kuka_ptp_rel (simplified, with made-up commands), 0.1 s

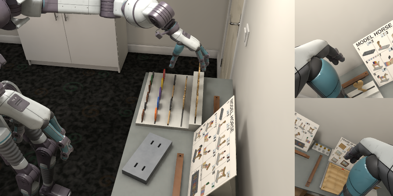R joints 79 78 -41 110 78 -86 28, 599 -478 532, 1 0 -100, 100 0 1, 119, tips 21 -14 152, 30 130 154, 6 130 155. L joints 78 41 -58 90 45 -81 49, 837 241 339, 3 -1 -100, -99 -15 -3, 119, tips 21 13 152, 34 -127 154, 9 -130 154. Torso joints 559. Base. Camera 1032 -919 1152, -24 72 -65, 95 30 -2

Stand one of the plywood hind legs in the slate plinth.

R: PTP_REL {A1 0.05, A2 -0.08, A3 0.00, A4 -0.01, A5 -0.05, A6 -0.07, A7 0.03}
L: PTP_REL {A1 -0.86, A2 -1.13, A3 -0.27, A4 -2.92, A5 -0.87, A6 2.29, A7 -0.97}
L: GRIP(105.2)
L: SET_thumb({thumb_x 0.1, thumb_y -3.3, thumb_z 0.2})
L: SET_index({index_x -0.2, index_y 3.7, index_z 0.0})
L: SET_middle({middle_x 0.0, middle_y 3.3, middle_z 0.0})
